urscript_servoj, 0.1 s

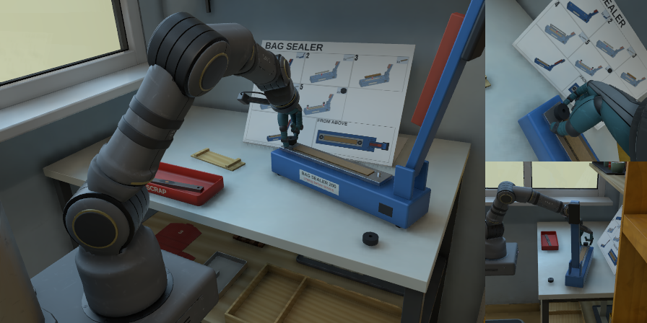R joints 62 31 64 103 -44 30 21, 554 -60 86, 0 0 -100, 100 0 0, 25, tips 12 13 104, 13 65 105, 5 37 62. Torso joints 436. Base. Camera -280 -479 484, 75 50 -43, 53 -85 -7
servoj([1.0875, 0.5381, 1.1170, 1.7916, -0.7667, 0.5273, 0.3671])
rq_move(175)
set_thumb([0.012, 0.013, 0.104])
set_index([0.013, 0.065, 0.105])
set_middle([0.005, 0.037, 0.062])
set_torso([0.436])
set_base([0.000, 0.000, 0.0000])

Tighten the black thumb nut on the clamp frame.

servoj([1.1221, 0.5164, 1.1381, 1.8252, -0.7527, 0.5133, 0.3623])
set_index([0.013, 0.064, 0.105])
set_base([0.000, 0.000, -0.0003])
